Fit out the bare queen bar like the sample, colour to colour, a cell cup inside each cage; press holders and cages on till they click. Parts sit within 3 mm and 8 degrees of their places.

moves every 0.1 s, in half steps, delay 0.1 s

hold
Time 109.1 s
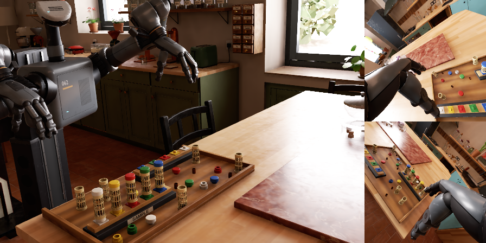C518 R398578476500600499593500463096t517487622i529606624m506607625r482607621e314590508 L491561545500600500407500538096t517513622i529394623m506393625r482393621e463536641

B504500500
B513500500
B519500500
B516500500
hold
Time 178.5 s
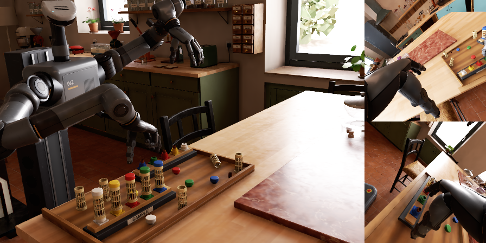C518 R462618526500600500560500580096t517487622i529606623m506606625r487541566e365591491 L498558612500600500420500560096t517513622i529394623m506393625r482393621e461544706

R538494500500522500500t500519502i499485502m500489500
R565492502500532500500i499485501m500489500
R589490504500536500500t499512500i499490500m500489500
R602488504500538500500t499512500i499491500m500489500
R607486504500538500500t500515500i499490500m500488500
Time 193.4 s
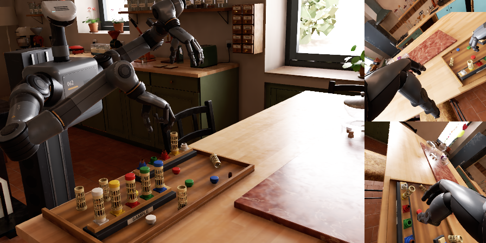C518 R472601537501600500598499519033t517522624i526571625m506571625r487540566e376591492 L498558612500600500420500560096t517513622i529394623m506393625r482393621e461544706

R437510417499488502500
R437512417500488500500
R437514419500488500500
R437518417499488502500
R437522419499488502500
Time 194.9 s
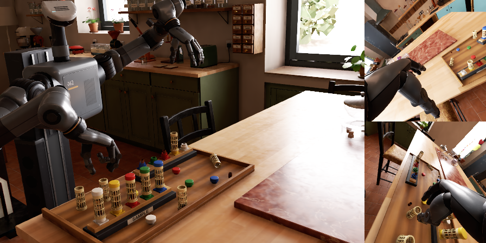C518 R436613490500600500588500547033t516521624i526571625m506571625r487540567e338599499 L498558612500600500420500560096t517513622i529394623m506393625r482393621e461544706

R501538503
R502542501
R500536500t500505500i500497500m500497500
R500526500t500507500i499494500m500495500
R500514500t500507500m500495500
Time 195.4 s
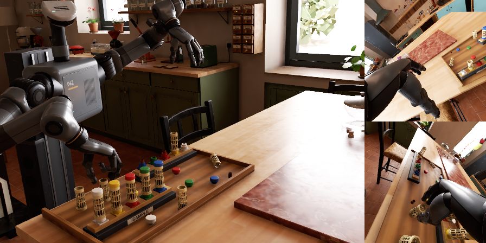C518 R437621491500600500588500547032t517522624i526571625m506571625r487540567e336602501 L498558612500600500420500560096t517513622i529394623m506393625r482393621e461544706

Rt500506500i499494500m500495500
Rt500506500i499494500m500495500
R499500502t500501500i500499500m500495500
R499500502500498500500t501501499m500498500
Rt501507498i500496499m500499499r500500499
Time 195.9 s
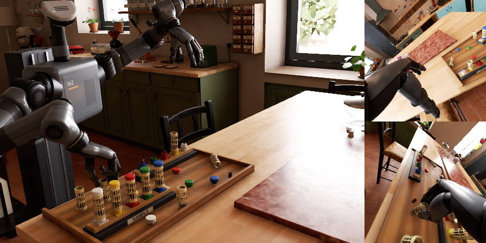C518 R437623491500600500588500547019t516528625i525565626m506564625r487540567e336603501 L498558612500600500420500560096t517513622i529394623m506393625r482393621e461544706

Rt501511497i499494498m500498498r500500497
R500496500t500509498m500498499
R502476501500496500500r500500497
R507452508502492501500t501508498r500500497
R521438530502488501500r500500497
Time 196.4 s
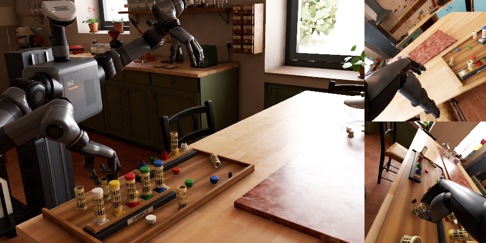C518 R437621491500600500588500548018t516529624i525564625m506564625r487540564e337602501 L498558612500600500420500560096t517513622i529394623m506393625r482393621e461544706

R538438551502488501500
R548448567502488501500m500497499r500501498
R553460574503488499500r500501498
R555472579503488499500t502509498
R555480579503490499500t502510498i499494499m500496499r500501498
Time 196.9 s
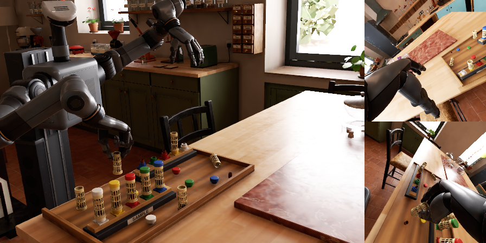C518 R448606507499600502581500559018t516530624i525564625m506564625r487541560e352594493 L498558612500600500420500560096t517513622i529394623m506393625r482393621e461544706

R553490576503490499500r500501498
R549498570503488499500
R537506553503488499500m500496498r500501499
R524512534503490499500
R511510514503494499500
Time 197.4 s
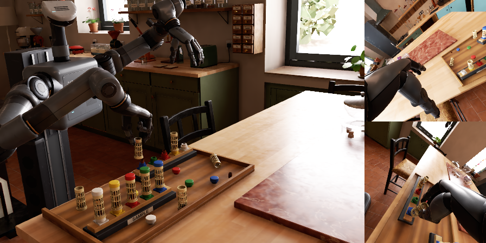C518 R460604524498600503575499566017t516530624i525564625m506563625r486543557e364593492 L499558612500600500420500560096t517513622i529394623m506393625r482393621e461544706

R503504504
hold
hold
R497510501
R496520503498500499500
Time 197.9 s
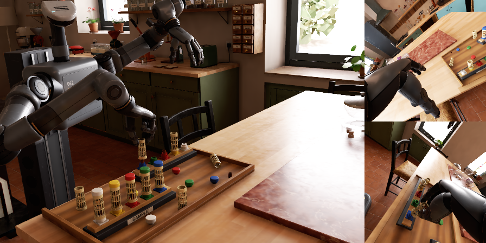C518 R461606526499600504573498568017t516530624i525564625m506563624r486543557e366595493 L498558612500600500420500560096t517513622i529394623m506393625r482393621e461544706

R496520503
R497516501
R500512500
R500510500
R500508500
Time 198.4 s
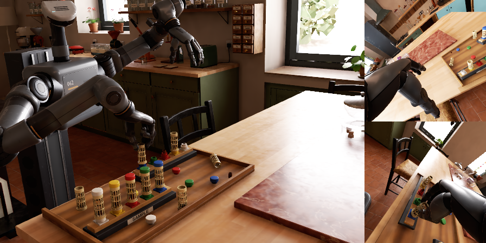C518 R461610526499600504573498568017t516530624i525564625m506563624r486543557e364596493 L498558612500600500420500560096t517513622i529394623m506393625r482393621e461544706

R500510500
hold
hold
R500502500500498500500t501507498i500495498m500498499
Rt500503500i500498500m500499500
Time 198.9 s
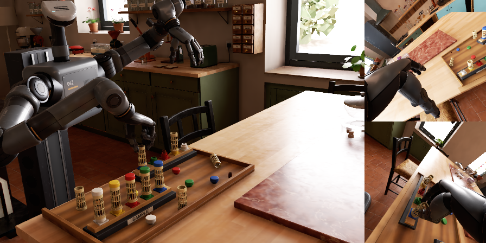C518 R461612526499600504573498568017t516530624i525564625m506563624r486543557e364597493 L498558612500600500420500560096t517513622i529394623m506393625r482393621e461544706

Rt500499500i500501500m500501500
Rt500499500i500502500
Rt500498500i500502500m500502500
R500498500t500498500i500503500m500503500
R500484500t500497500i500503500m500504500
R500472500500502500500t501506499i499494499m500497500r500497510
